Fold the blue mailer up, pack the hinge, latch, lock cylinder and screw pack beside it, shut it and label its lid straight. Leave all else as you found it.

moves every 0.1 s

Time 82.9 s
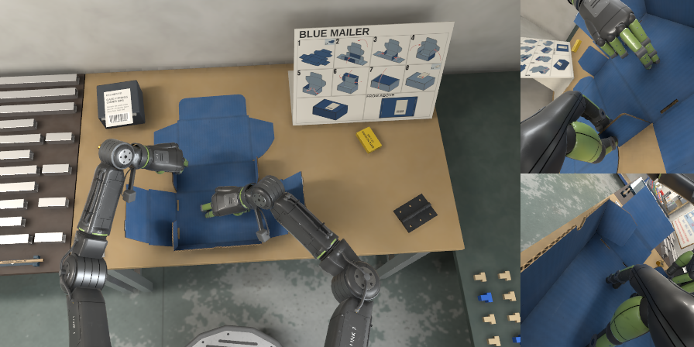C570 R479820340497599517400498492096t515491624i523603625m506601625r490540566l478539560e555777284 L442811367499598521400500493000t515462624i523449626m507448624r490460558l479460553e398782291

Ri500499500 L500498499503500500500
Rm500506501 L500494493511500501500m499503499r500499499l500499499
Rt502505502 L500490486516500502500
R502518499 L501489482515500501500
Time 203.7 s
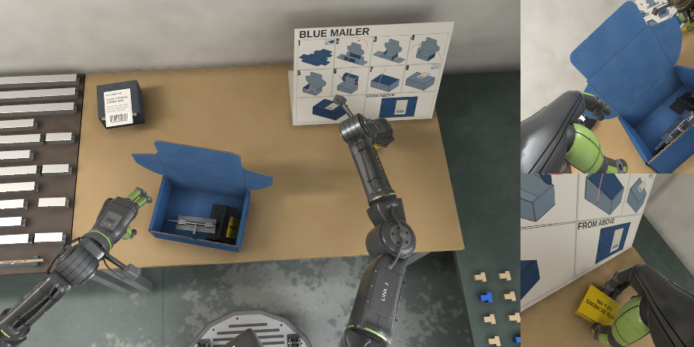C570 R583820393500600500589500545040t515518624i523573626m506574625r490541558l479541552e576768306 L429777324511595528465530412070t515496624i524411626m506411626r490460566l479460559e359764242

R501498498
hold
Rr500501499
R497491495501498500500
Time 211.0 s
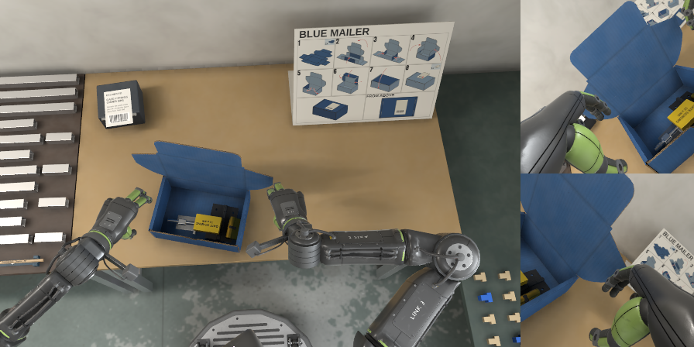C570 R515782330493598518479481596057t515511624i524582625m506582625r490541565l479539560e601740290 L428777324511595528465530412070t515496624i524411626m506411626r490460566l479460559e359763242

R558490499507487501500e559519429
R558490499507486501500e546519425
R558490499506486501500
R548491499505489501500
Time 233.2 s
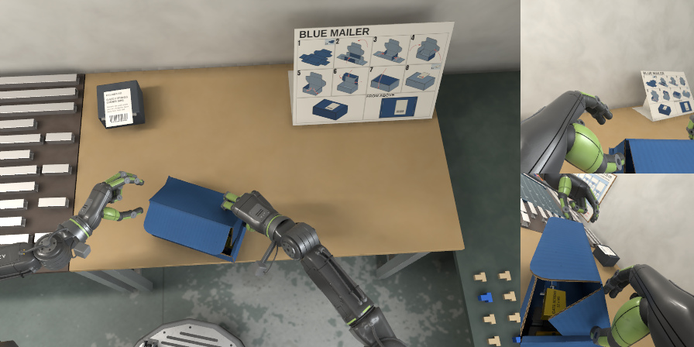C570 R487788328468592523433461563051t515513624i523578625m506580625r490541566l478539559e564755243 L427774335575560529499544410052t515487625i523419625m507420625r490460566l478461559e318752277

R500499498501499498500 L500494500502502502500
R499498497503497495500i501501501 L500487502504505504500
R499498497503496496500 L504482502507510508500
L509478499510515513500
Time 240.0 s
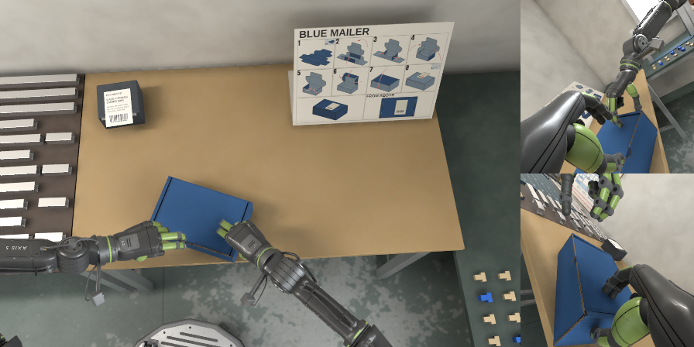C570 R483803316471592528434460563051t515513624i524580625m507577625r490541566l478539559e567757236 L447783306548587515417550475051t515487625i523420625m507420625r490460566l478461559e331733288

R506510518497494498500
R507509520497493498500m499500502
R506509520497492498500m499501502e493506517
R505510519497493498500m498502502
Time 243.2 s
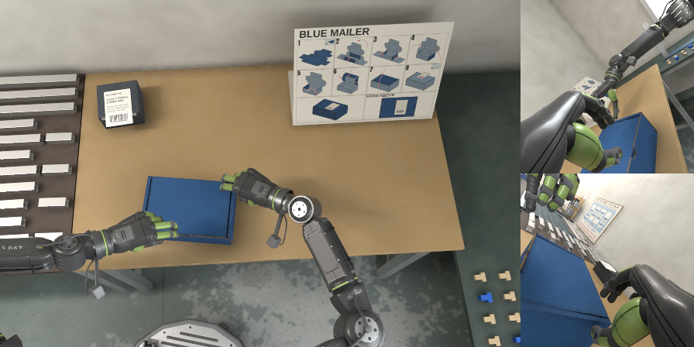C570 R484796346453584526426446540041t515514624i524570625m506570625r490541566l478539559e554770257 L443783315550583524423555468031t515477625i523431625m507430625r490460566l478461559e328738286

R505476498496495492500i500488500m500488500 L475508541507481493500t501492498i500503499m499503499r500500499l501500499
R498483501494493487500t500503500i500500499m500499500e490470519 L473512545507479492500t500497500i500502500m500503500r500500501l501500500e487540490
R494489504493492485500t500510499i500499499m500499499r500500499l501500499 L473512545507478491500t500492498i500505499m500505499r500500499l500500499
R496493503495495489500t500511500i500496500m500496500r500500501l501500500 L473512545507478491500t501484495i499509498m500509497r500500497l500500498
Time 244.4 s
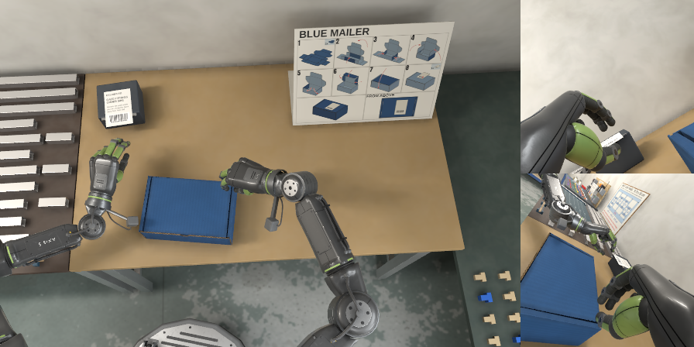C570 R484790347469594513413466536009t515534624i524558625m506558625r490540566l479539560e549757265 L410798375521551584495586449025t515474624i523433626m506433625r490460566l478461560e332777288

Rt500501500i500500501m500501500r500501500 L484512537504486495500
Ri500501500 L489512531503491497500
L493511523502495499500
L496506512501497499500
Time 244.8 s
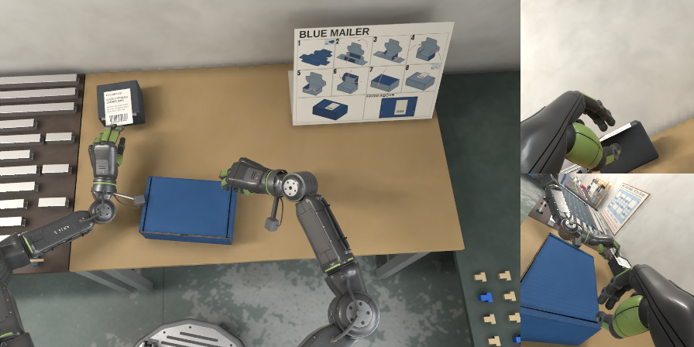C570 R484790347469594513413466536009t515535624i524559625m506558625r490541566l479539559e549757265 L403804390510545588507588454026t515474624i523433626m506433625r490460566l478461560e340782292

hold
Rl500500501
Ri500499500
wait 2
L501498499
hold
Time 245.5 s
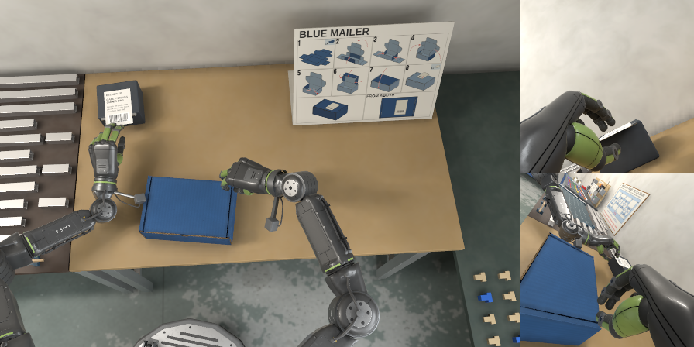C570 R484790347469594513413466536008t515535624i524558625m506559625r490541566l478539560e549757265 L403804390510545589508588454026t515474624i523433626m506433625r490460566l478461560e341783292

hold
hold
L499498506
L497498513
L497499515
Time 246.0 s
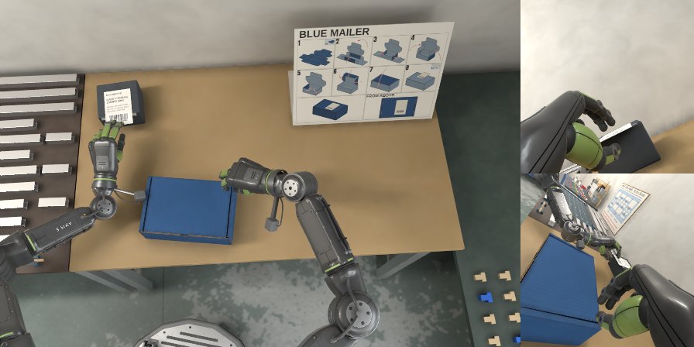C570 R484790347469594513413466536008t515535624i524558625m506559625r490541566l478539560e549757265 L403804393510545589508588454026t515474624i523433626m506433625r490460566l478461560e342783293

L498499514
L498498513
L498498511e506496505
L499498506
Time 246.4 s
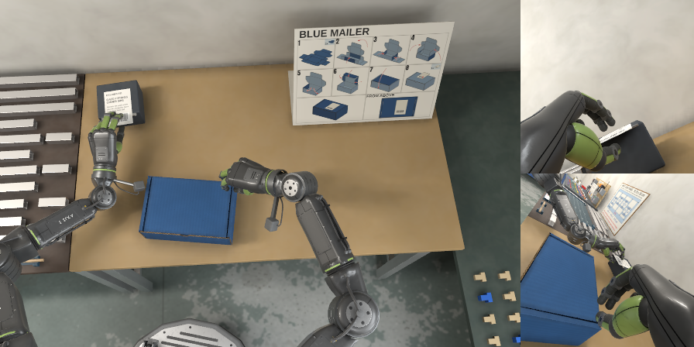C570 R484790347469594513413466536008t515535624i524558625m506559625r490541566l478539560e549756265 L402804400510545589508588454026t515474624i523433626m506433625r490460566l478461560e345782295

hold
L499499499
hold
hold
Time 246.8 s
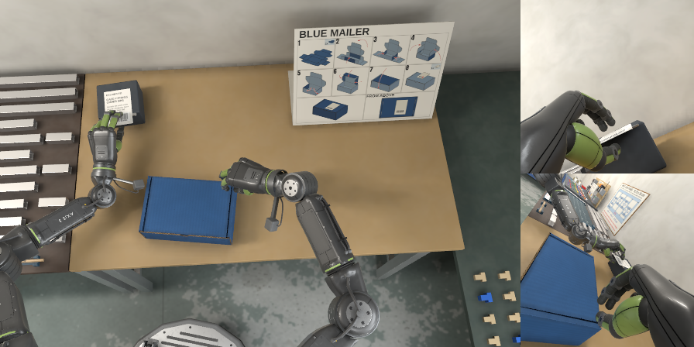C570 R484790347469594513413466536008t515535624i524558625m506559625r490541566l478539560e549756265 L402804400510545589508588454026t515474624i523433626m506433625r490460566l478461560e345782296

hold
Lt500495500i500506500m500504500
hold
Lt500495500i500506500m500505500
Lt500496500i500506500m500505500
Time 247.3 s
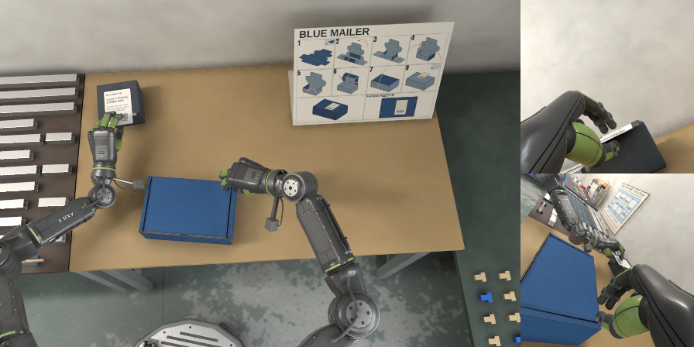C570 R484790347469594513413466536008t515535624i524558625m506559625r490541566l478539560e549756265 L402804400510545589508588454015t515468624i524439626m506438625r490460566l478461560e345782296

Lt500496500i500506500m500505500
Lt500496500i500507499m500505500
Lt500496500i500507499m500505500
Lt500496500i500505500m500505500
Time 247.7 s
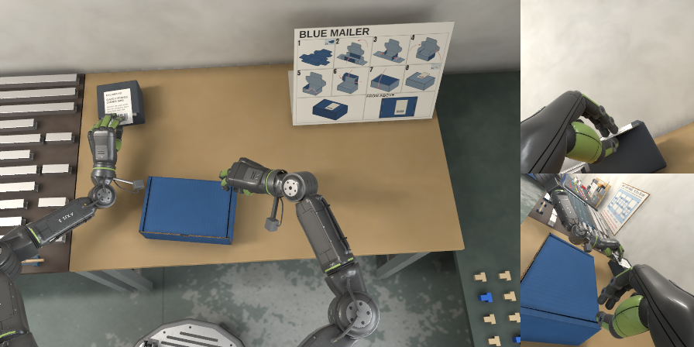C570 R484790347469594513413466536008t515535624i524558625m506559625r490541566l478539560e549756265 L402804400510545589508588454002t515464624i524448625m506444625r490460566l478461560e345782296

Lt500495500m500505500
Lt500499500i500501500m500501500
Lt501494497i499503498m500502498r500500499l501500499
Lt501489496i498505498m499504497r500500497l501500497
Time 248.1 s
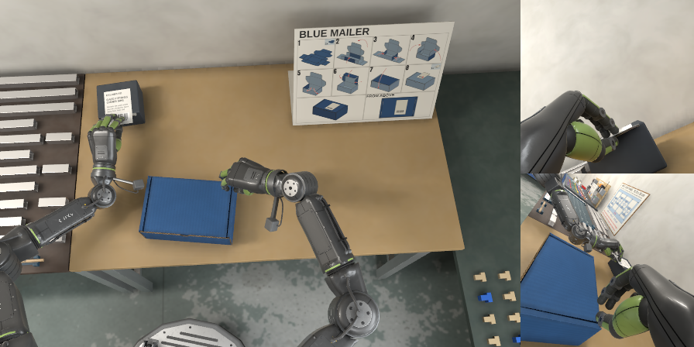C570 R484790347469594513413466536008t515535624i524558625m506559625r490541566l478539560e549756265 L401804400510545589508588454000t515462624i524448625m507446625r490460566l479461559e345782296

Lt501486495i498507497m499506497
Lt501488496r500500497l501500497
Li498508497m500506497r500500497
Lr500500497l500500498
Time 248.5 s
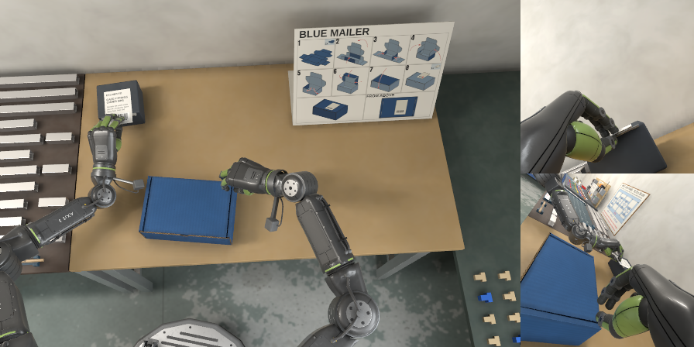C570 R484790347469594513413466536008t515535624i524558625m506559625r490541566l478539560e549757265 L402803400510545589508588454000t515460624i523449625m506446625r490460561l479461556e345782296

Lr500500497l500500498
Lr500500497l500500498
Ll500499498
L501498496
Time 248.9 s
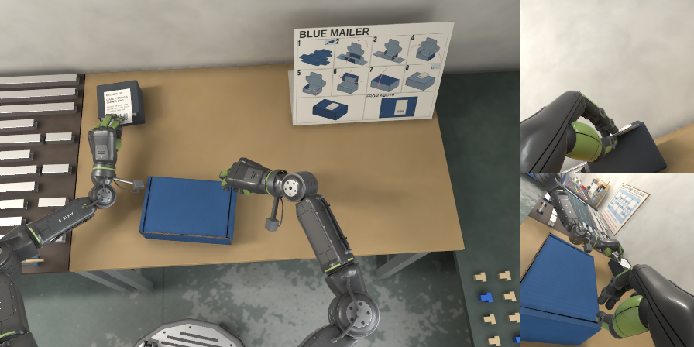C570 R484790347469594513413466536008t515535624i524558625m506559625r490541566l478539560e549757265 L402803400510545589508588454000t515460624i523449626m507446625r491460558l479460553e345782296

L502495492r500499498l500499499
L503491486
L504486480
L502481480t501490496r499499499l500499499
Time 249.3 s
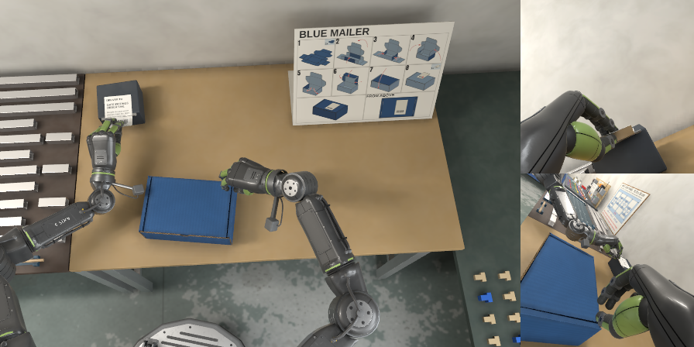C570 R484789347469594514413466536008t515535624i524558625m506559625r490541566l478539560e549756265 L403800394510545589508588454000t515459623i523449625m506447624r491459557l479460552e342781294

L503478483
L503473486
L502468488r500498499e491486499
L501472492e493486500
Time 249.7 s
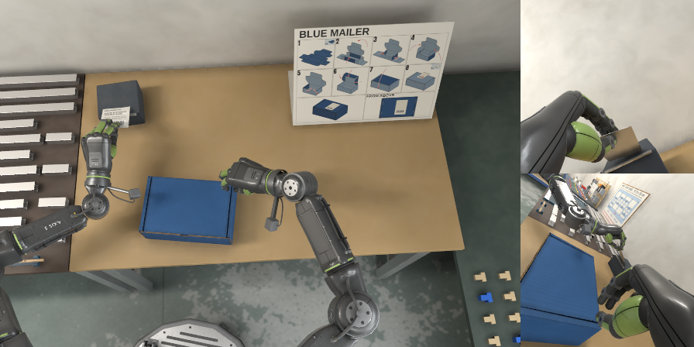C570 R484790347469594513413466536008t515535624i524558625m506559625r490541566l478539560e549757265 L403788389510545589508588454000t515459623i523449625m506447624r490458556l478459551e338777293

L501485496
hold
hold
hold
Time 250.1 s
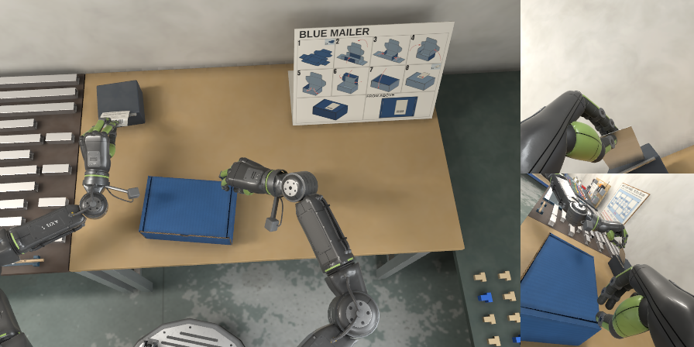C570 R484790347469594513413466536008t515535624i524558625m506559625r490541566l478539560e549757265 L404786389510545589508588454000t515459623i523449625m506447624r490457556l478459551e337775293

hold
L517491480500502500500
L534484462500505500500
L541481455500506500500e506498505
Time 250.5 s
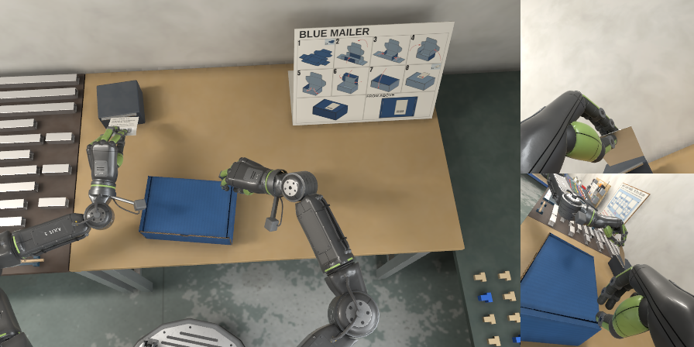C570 R484790347469594513413466536008t515535624i524558625m506559625r490541566l478539560e549757265 L411783381513546588506588453000t515459623i523449625m506447624r490457556l478459551e337775293

L541481456500505500500e511498509
L540484456500505500500e515502510
L540489456500506500500e520504511
L540493456501506500500e524506512
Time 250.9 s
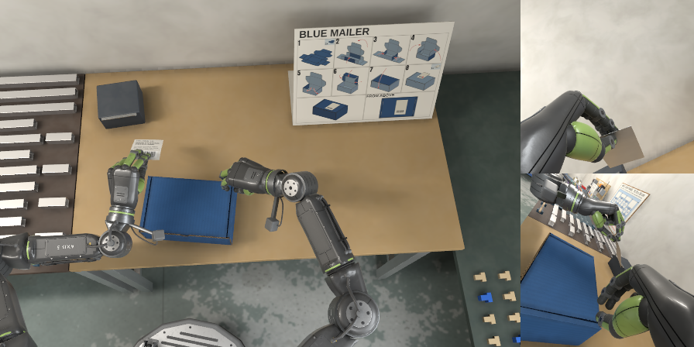C570 R484790347469594513413466536008t515535624i524558625m506559625r490541566l478539560e549757265 L431776359521545587502588453000t515459623i523449625m506447624r490457556l478459551e343776297

L540498456501505500500
L541504456500505500500
L541507456500506500500e537516510
L541508456500506500500e540515508
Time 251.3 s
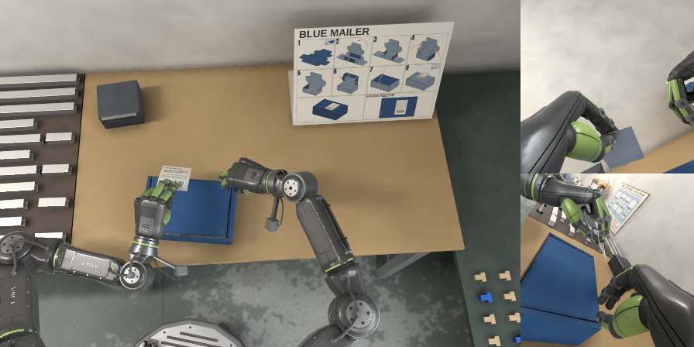C570 R484790347469594513413466536008t515535624i524558625m506559625r490541566l478539560e549757265 L449778339528545585498589454000t515459623i523449625m506447624r490457556l478459551e357782302

L538507458500505500500e540515506
L523504474500503500500e526510502
hold
Lt501491497i499507497
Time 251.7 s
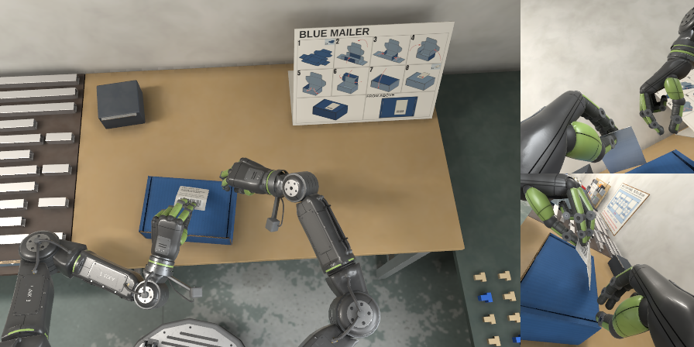C570 R484790347469594513413466536008t515535624i524558625m506559625r490541566l478539560e549756265 L458780330531545584496589454000t515459623i523449625m506447624r490457556l478459551e369786303

L498499500
L499500499
L500505497
L501511495
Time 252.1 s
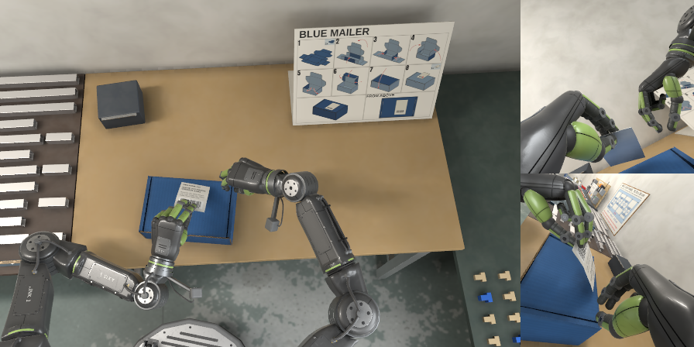C570 R484790347469594513413466536008t515535624i524558625m506559625r490541566l478539560e549756265 L458782330531545584496588454000t515460623i524450625m506447624r490457556l478459551e369787303

L500514493
L499514492
L499514491
L499515491e501507497
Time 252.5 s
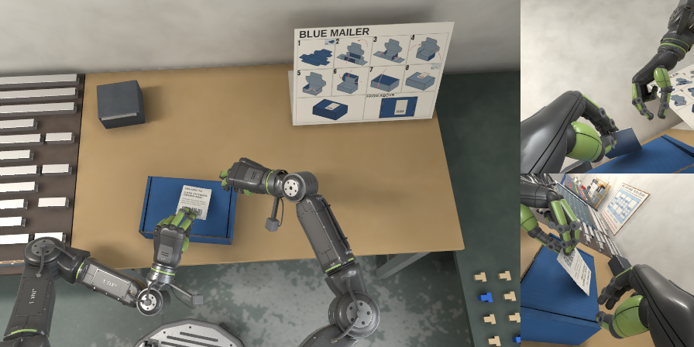C570 R484790347469594513413466536008t515535624i524558625m506559625r490541566l478539560e549756265 L458789326531545584497588454000t515460623i524450625m506447624r490457556l478459551e369791300

L499515492
L499515494
L499516495
L499516497
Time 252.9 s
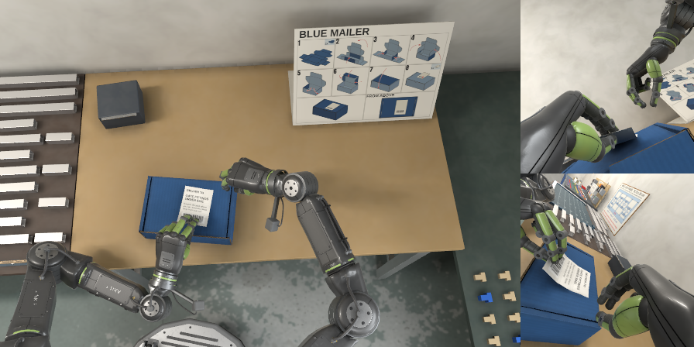C570 R484790347469594513413466536008t515535624i524558625m506559625r490541566l478539560e549757265 L458796324531545584497588454000t515460623i524450625m506447624r490457556l478459551e369795299

L499509498
L499502499
hold
hold
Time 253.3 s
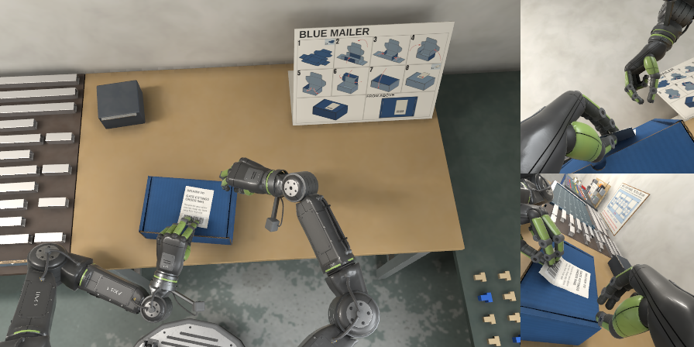C570 R484790347469594513413466536008t515535624i524558625m506559625r490541566l478539560e549757265 L458798324531545584496588454000t515460623i524450625m506447624r490457556l478459551e369796298

hold
hold
hold
L498499499
hold
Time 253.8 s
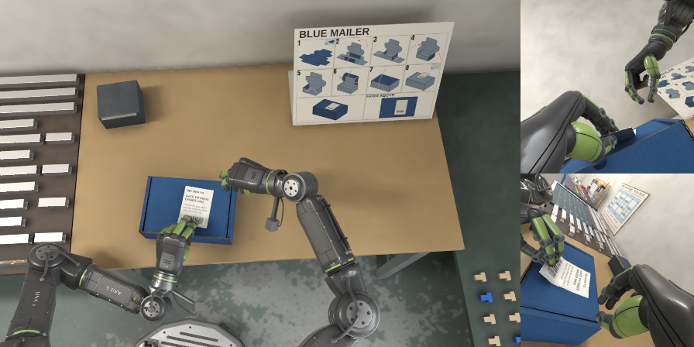C570 R484790347469594513413466536008t515535624i524558625m506559625r490541566l478539560e549757265 L458798324531545584496588454000t515460623i524450625m506447624r490457556l478459551e369796298

hold
hold
L501499500500498499500
L502499500500495497500
L502499500500494496500
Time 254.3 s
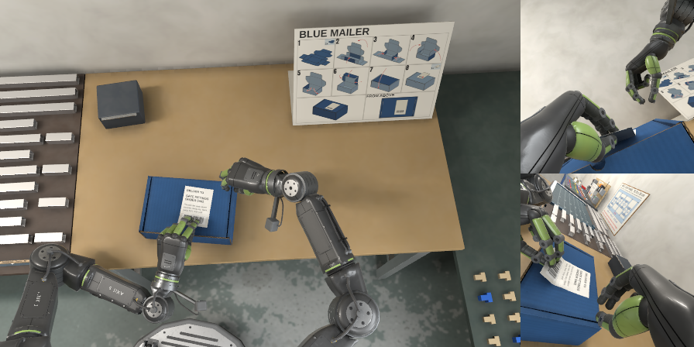C570 R484790347469594513413466536008t515535624i524558625m506559625r490541566l478539560e549757265 L458798324529545585500588453000t515460623i524450625m506447624r490457556l478459551e371798297

L501499500500495496500
hold
L499499499500499499500
hold
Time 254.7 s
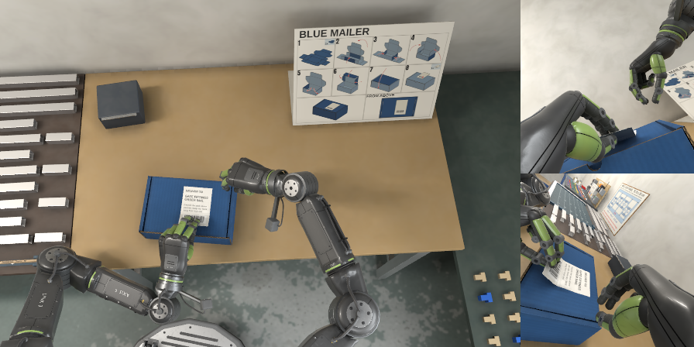C570 R484790347469594513413466536008t515535624i524558625m506559625r490541566l478539560e549757265 L458798324527544586505588453000t515460623i524450625m506447624r490457556l478459551e374799296

hold
R486499497499500499500
R473499495499500497500
R468499495499500496500
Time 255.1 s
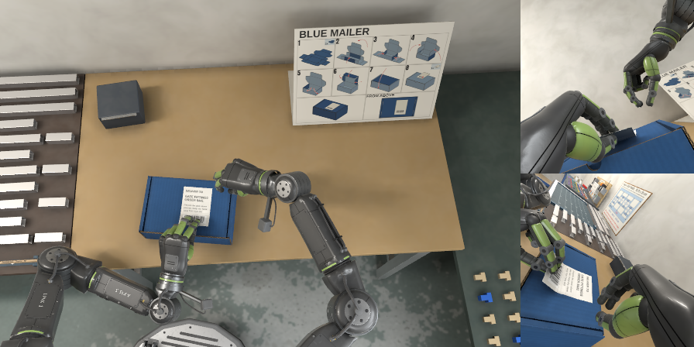C570 R479790346470595512413468536008t515535624i524558625m506559625r490541566l478539560e548756267 L459798324527544586505588453000t515460623i524450625m506447624r490457556l478459551e374800296

R469500494499501496500 L499499499
R470500494499501497500e490489509
R470500494499500497500
R472505493499500498500
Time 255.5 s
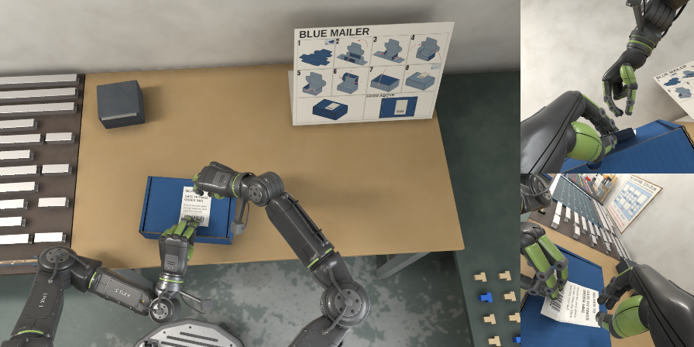C570 R466790344475596511411473537008t515535624i524558625m506559625r490541566l478539560e543751271 L459798324527544586505588453000t515460623i524450625m506447624r490457556l478459551e374800297

R474510492
R480512493
R487512494
R493512495
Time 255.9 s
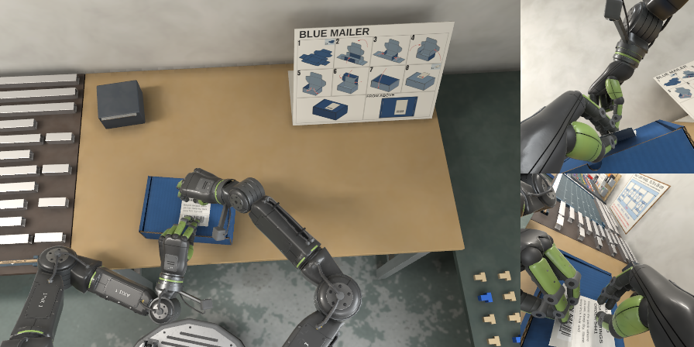C570 R457795341476596510411474538008t515535624i524558625m506559625r490541566l478539560e541752273 L458798324527544586505588453000t515460623i524450625m506447624r490457556l478459551e374800297

R497512497
R499512498500500499500
R500511498
R500510498 Lt502490497m499503499
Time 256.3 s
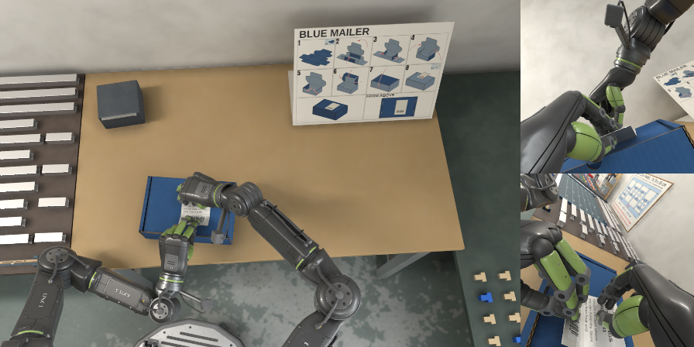C570 R457799340476597511411474538006t515537623i524558625m506559625r490541566l478539560e541754273 L458798325527544586505588453000t515460624i524450625m506448624r490457556l478459551e374800297

hold
Rt499496502
Rt499495502 Lt502489496i498508497
Rt499494502 Lt502491497i498506498
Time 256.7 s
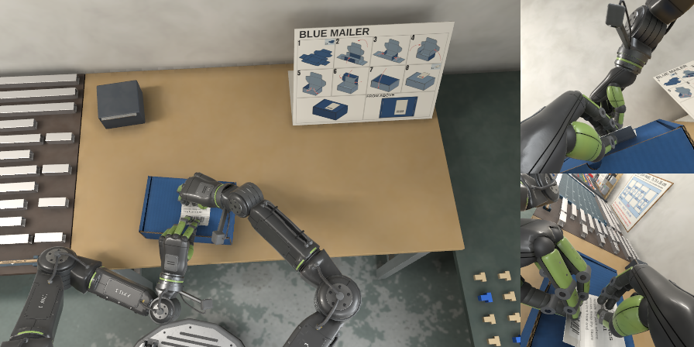C570 R457799340476597511411474538004t515539623i524558625m506559625r490541566l478539560e541754273 L458798324527544586505588453000t515460624i524450625m506448624r490457556l478459551e374800297

Rt499493502 L500497500t501497499i499502499m500501499e499503496
R498509499 L500496500t500501500i500499500m500499500e498506494
Rt499492502 L499496501t500503500i501496500m500496500e498506495
Rt499492502 L499496501t500505500i500495500m500494500e498505496
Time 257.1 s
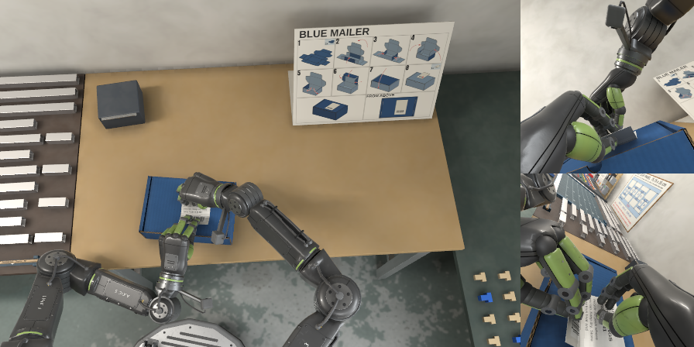C570 R457799340476597511411474538005t515538624i524558625m506559625r490541566l478539560e541754273 L459797325527544586505588453000t514463624i524449625m506447624r490457556l478459551e373802295

Rt499491502 L499495501t501517500i501483501m500484501r500502504l500501502e499502498
L499495501t501518499i500485500m500486501r500501504l501502505
Rt499491502 L499496501t502516499i500488500m501490501r500502507l501502505
Rt499490502 L499497501t502510499r500500504l500500502
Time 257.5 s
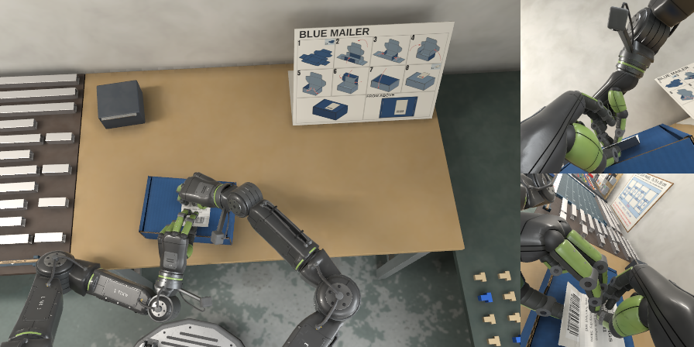C570 R457799340476597511411474538006t515537624i524558625m506559625r490541566l478539560e540754273 L458795326527543586506588454031t514478623i524432625m506431625r490459561l479461555e373802294

L499498500t502508500r500500503l500500502
Rt499490503 L500498500r500500502l501501502
Rt499490503 L500498500r500500502l501501503
Rt499489503 L500498499t501504501r500500502
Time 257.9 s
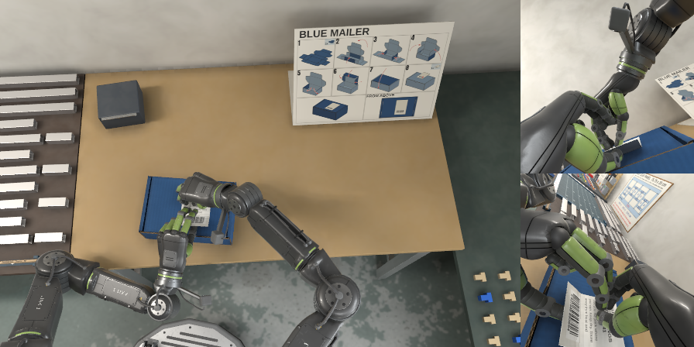C570 R457799340476597511411474538006t515537624i524558625m506559625r490541566l478539560e540754273 L458794326527544586506588454037t515483623i524430626m507430625r490459564l479461558e373801295

L499498494t501502501
L499499489t501500501r500501501
Rt498489502 L499499486t501498500
L498498483t501497500e503509493
